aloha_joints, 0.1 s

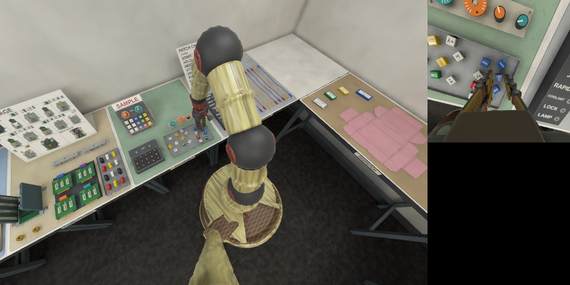R joints 15 16 35 101 0 27 -28, 508 -127 39, 1 0 -100, 22 -98 0, 26. Torso joints 261. Camera 27 151 882, 35 -28 -89, -62 -79 0
[0.264, 0.276, 0.614, 1.771, 0.007, 0.471, -0.489, 0.20, 0.261]

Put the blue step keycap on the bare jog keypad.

[0.264, 0.290, 0.622, 1.763, 0.007, 0.458, -0.489, 0.11, 0.261]
